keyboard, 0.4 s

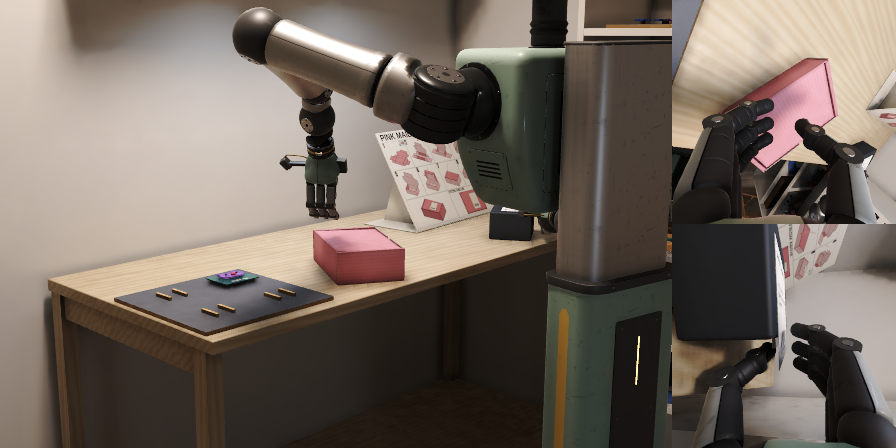R 543 486 2440, -8 8 99, -2 -100 8, 18, tips 0 -19 145, 23 17 146, 0 17 146, -23 17 146. L -20 403 2074, 9 91 41, 27 -42 87, 24, tips 0 22 145, 23 -20 147, 0 -19 146, -23 -20 147. Base. Camera 563, 0 21 98, 100 1 0

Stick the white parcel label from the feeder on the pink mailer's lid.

R> x6 thumb 0 4 0 middle 0 -3 0
